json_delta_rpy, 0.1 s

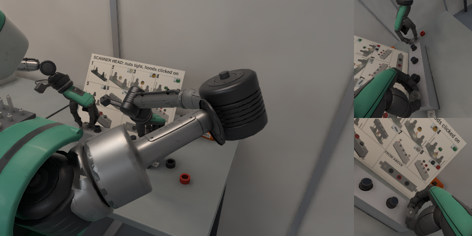R 507 -123 93, 0 -1 -100, 100 1 0, 15, tips 16 32 124, 24 65 125, 6 61 124, -10 43 56, -22 42 51. L 508 126 94, 0 0 -100, -33 94 0, 16, tips 16 -32 124, 23 -63 126, 6 -62 125, -10 -43 56, -22 -41 51. Base. Camera -133 -456 598, 82 30 -50, 37 -93 5

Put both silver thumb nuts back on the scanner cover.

{"right": {"position": {"x": -0.4, "y": 1.3, "z": 0.2}, "rotation": {"roll": 0.0, "pitch": -0.1, "yaw": -12.2}, "grip": 0.01}, "left": {"position": {"x": 0.2, "y": 0.8, "z": 0.0}, "rotation": {"roll": 0.1, "pitch": -0.1, "yaw": -11.7}, "grip": 0.01}}
